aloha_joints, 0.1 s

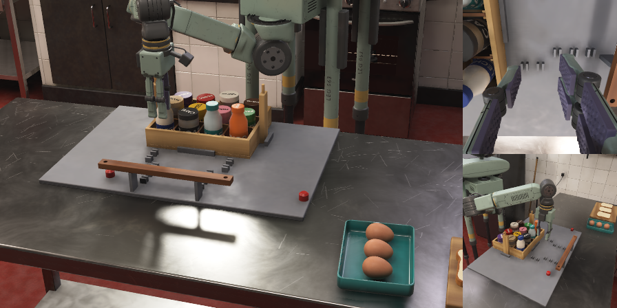R joints 53 113 -72 92 -65 106 -59, 709 -22 1047, -1 0 -100, 97 25 -1, 40. Torso joints 613. Base. Camera 1924 971 1738, -74 -49 -47, -54 84 -3
[0.932, 1.973, -1.260, 1.603, -1.140, 1.851, -1.030, 0.34, 0.613, 0.000, 0.000, 0.000]

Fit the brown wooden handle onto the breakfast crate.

[0.792, 1.964, -1.333, 1.474, -1.191, 1.827, -1.047, 0.34, 0.613, 0.000, 0.000, 0.000]
